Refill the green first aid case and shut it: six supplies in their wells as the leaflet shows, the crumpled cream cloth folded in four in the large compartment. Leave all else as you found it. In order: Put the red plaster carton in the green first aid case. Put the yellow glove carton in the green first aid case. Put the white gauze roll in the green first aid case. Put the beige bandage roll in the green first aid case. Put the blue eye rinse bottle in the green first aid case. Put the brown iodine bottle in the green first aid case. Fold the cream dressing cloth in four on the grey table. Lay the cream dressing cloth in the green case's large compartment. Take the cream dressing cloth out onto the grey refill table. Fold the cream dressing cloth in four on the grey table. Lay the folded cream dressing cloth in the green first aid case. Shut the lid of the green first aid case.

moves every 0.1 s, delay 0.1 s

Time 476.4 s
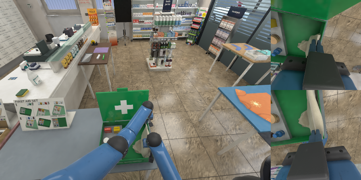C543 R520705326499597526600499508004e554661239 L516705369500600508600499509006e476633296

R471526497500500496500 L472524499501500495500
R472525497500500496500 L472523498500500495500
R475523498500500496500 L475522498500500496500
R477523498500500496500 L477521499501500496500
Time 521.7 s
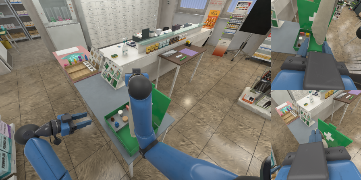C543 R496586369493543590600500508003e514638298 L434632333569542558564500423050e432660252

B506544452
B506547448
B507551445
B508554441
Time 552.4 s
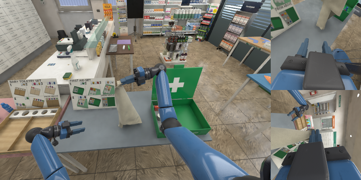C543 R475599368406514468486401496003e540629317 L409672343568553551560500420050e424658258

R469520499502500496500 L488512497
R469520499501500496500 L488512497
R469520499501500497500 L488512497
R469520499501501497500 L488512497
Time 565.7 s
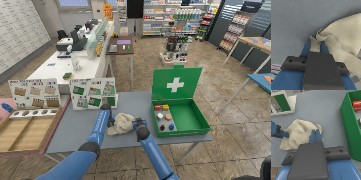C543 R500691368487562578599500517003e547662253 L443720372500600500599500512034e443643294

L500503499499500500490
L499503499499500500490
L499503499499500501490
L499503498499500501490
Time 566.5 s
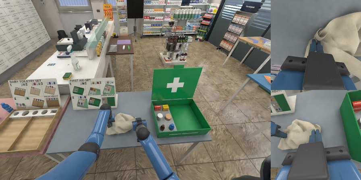C543 R500691368487561578599500517003e547662253 L443720372501600501599499512005e443643294

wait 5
R500500501
hold
hold
hold
R499498502 L498497499504500501500
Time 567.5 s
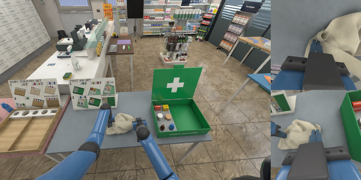C543 R500691368487561578599500517003e547662253 L443720372501600500599499512002e442643294

R499494502 L497491500509500502500
R499491502499501500500 L496484500514500502500
R499489502 L496478500517500502500
R499487502500501500500 L495476500518501502500
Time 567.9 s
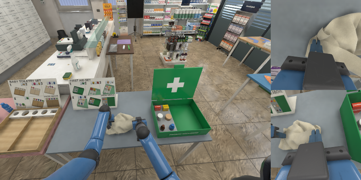C543 R500689368487562577599500516003e547661254 L442716372499599513599500511002e443649284

R499488503500501500500 L496476501518501502500
R499489503499501500500 L495476501518500501500
R499488503499501500500 L495476501518500501500
R499487504499501500500 L495474502518501502500
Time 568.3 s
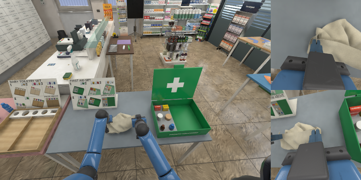C543 R499684370488563577599500515003e545661256 L440706372496592539599499511002e442656270

R499485504 L495472501518501502500
R498482504500502500500 L494468501518501502500
R497479505 L493463502519500502500
R496472508499501499500 L492456504518500502500
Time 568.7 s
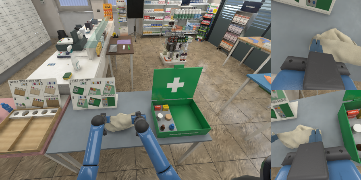C543 R499677372489563577599500513003e543661259 L438693373495578562600500509002e442660257

R496466510499501499500 L491451506516501502500
R494461511499501500500 L491448507513501501500
R493460512 L491447508509500501500
R493457512500501500500 L490448509505500501500
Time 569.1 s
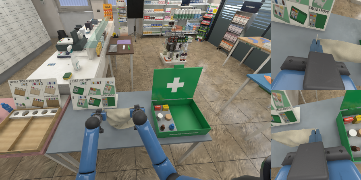C543 R497663376491564576599500512003e538659268 L434673375494561579600500508002e442661252

R493456512 L490449510502500500500
R492455513500501500500 L491449510
R492455513 L491449510
R493455513500501500500 L491450510
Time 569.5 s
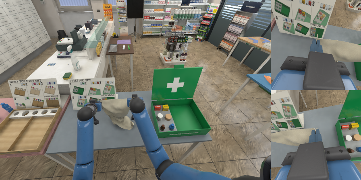C543 R493644381492564576599500511003e531653281 L430650379493557582600500508002e440658263

R493455513 L490449510
R492455513500501500500 L490449510
R492455512 L491449509
R493454512 L491450509
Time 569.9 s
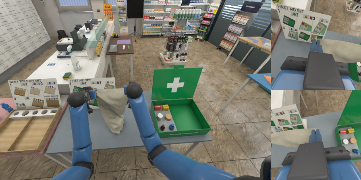C543 R490624387493564576600500510003e522644294 L426627383493558582600500508002e437651281

R493455512 L491450510
R493456512500501500500 L491450510
R493459512 L492454509
R495467509 L493463506
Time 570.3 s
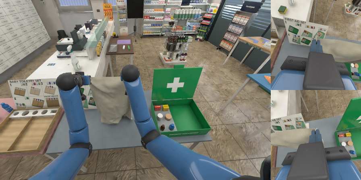C543 R487604392493564576600500509003e515631307 L422605388493558581600500508002e433639298

R497477506 L495474504
R498487503 L498486502
L500495500
hold
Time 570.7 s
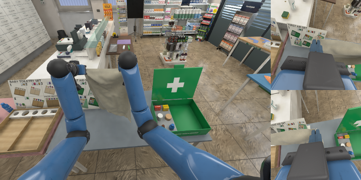C543 R485594395494565576600500509003e512622312 L420594390493558581600500508002e430631306

hold
hold
hold
R501499499
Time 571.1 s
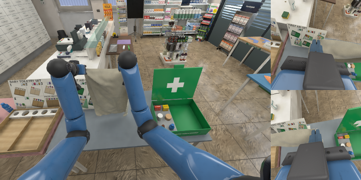C543 R485594395493564576600500509003e511622312 L420594390493558581600500508002e430631306

hold
hold
R500500499
hold
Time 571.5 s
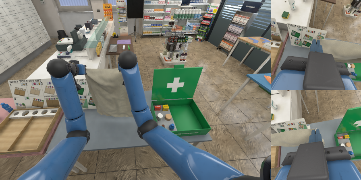C543 R485593395493564576600500509003e512622312 L420594390493558582600500508002e430631306

hold
hold
hold
hold
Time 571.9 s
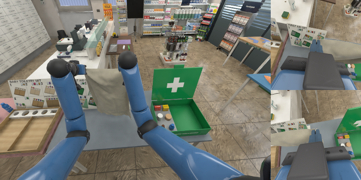C543 R485594395493564576600500509003e512622312 L420594390493558581600500508002e430631306

hold
hold
hold
hold
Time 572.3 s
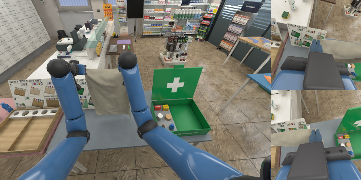C543 R485594395493564576600500509003e511622312 L420594390493558581600500508002e430631306

hold
hold
hold
hold
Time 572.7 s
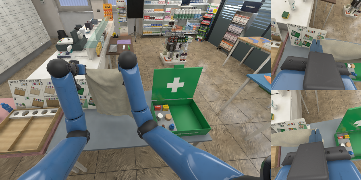C543 R485594395493564576600500509003e511622312 L420594390493558581600500508002e430631306

hold
hold
hold
hold
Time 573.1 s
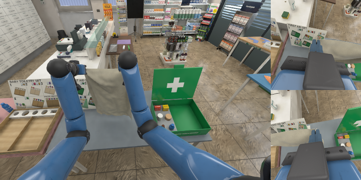C543 R485594395493564576600500509003e511622312 L420594390493558581600500508002e430631306

hold
hold
hold
hold
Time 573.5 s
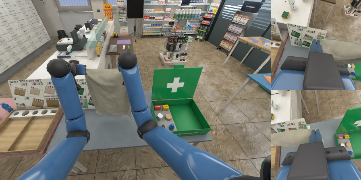C543 R485594395493564576600500509003e511622312 L420594390493558581600500508002e430631306

hold
hold
hold
hold
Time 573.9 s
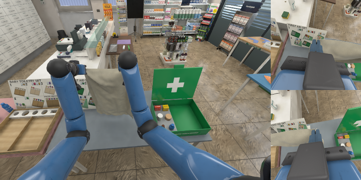C543 R485594395493564576600500509003e511622312 L420594390493558581600500508002e430631306

hold
hold
hold
hold
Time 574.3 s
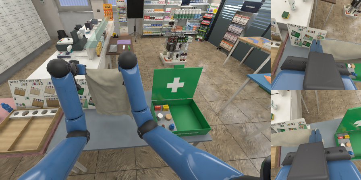C543 R485594395493564576600500509003e511622312 L420594390493558581600500508002e430631306

hold
hold
hold
hold
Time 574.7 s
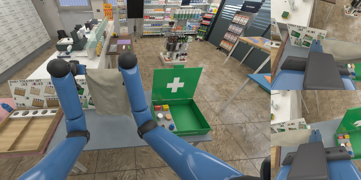C543 R485594395493564576600500509003e511622312 L420594390493558581600500508002e430631306

hold
hold
hold
hold
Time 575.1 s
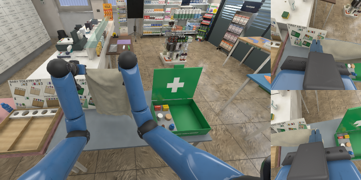C543 R485594395493564576600500509003e511622312 L420594390493558581600500508002e430631306

hold
hold
hold
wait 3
R502500501502497501500 L501500501501500500500
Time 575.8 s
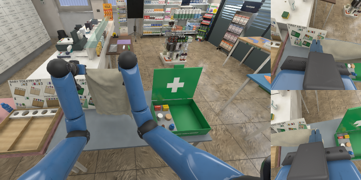C543 R485594395493564576600500509003e511622312 L420594390493558581600500508002e430631306

R503501502504493502500 L502501501503500500500
R505503503505489502500 L504502502504500500500
R506503503506486502500 L505503502504500501500
R507503503507485502500 L506503502504500501500
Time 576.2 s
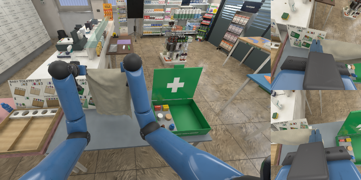C543 R486594396485560578598501518003e516626312 L421594390493555583600500508002e431633305

R507503503507485503500 L506503503505500500500
R507503502506485503500 L505503503505500500500
R506503502506485502500 L504503502505500501500
R506503502506486502500 L504503502505500501500
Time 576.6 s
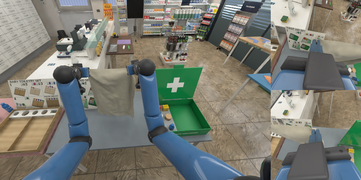C543 R489596397465552578591502540003e526632310 L423596392493549587600500508002e433636301

R506503502506487503500 L504503502504500500500
R505502501505489502500 L504502502503500500500
R503501500503493502500 L503501501503500500500
R501500500502496501500
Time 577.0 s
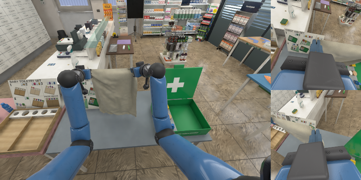C543 R491597398448544574582500557003e534636309 L425597393492544590600500508002e435639298

hold
hold
hold
hold
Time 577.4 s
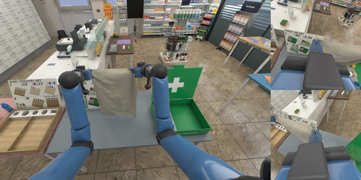C543 R492597399446542573580500560003e535636309 L425597393493542590600500508002e435640297

hold
hold
hold
hold
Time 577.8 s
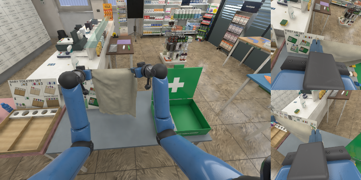C543 R492597399446542573580500560003e535636309 L425597393493542590600500508002e435640297

hold
hold
hold
hold
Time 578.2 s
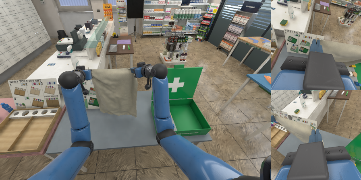C543 R492597399446542573580500560003e535636309 L425597393493542590600500508002e435640297

hold
hold
hold
hold
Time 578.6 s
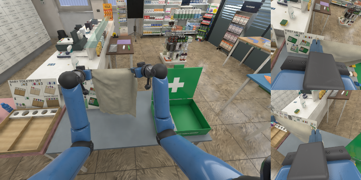C543 R492597399446542573580500560003e535636309 L425597393493542590600500508002e435640297

hold
hold
R498505495496500497500 L497506495495500500500
R495512489492500494500 L495512489490500500500
R492518482491501493500 L492518482489500499500
